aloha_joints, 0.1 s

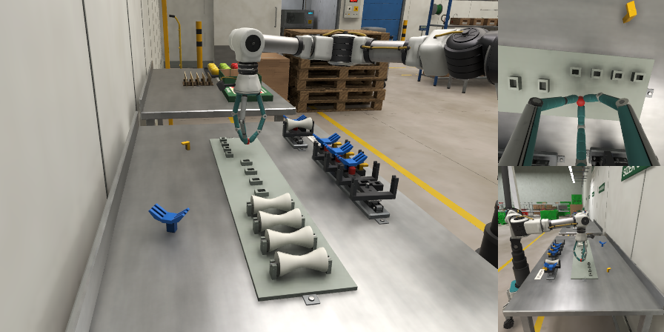R joints 62 84 -50 75 -96 96 -53, 471 -619 56, 0 0 -100, -74 -67 0, 12, tips 0 -13 199, 11 6 199, -10 7 199. Torso joints 290. Base. Camera 1128 384 438, -52 -77 -37, -84 55 2
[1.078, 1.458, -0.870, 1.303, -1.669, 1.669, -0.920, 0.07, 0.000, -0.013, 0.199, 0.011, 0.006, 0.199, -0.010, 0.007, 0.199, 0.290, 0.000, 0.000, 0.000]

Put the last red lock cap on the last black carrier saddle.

[1.091, 1.472, -0.845, 1.504, -1.637, 1.733, -0.521, 0.00, 0.000, -0.005, 0.197, 0.000, 0.000, 0.195, -0.001, 0.000, 0.195, 0.290, 0.000, 0.000, 0.000]
